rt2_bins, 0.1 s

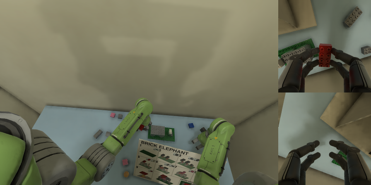R 357 -313 130, 0 0 -100, -56 83 0, 24, tips 18 -20 146, 18 20 146, -18 20 146, -18 -19 146. L 415 45 112, 0 1 -100, 31 95 1, 25, tips 18 22 146, 18 -19 146, -18 -21 146, -18 20 146. Base. Camera 103 12 929, 57 10 -81, 17 -99 0

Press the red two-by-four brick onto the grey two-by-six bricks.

0 128 128 128 128 128 128 206 128 128 128 128 128 128 128 128 128 128 128 128 129 115 128 128 128 142 235 128 128 128 128 128 128 128 128 128 128 128 128 128 128 128
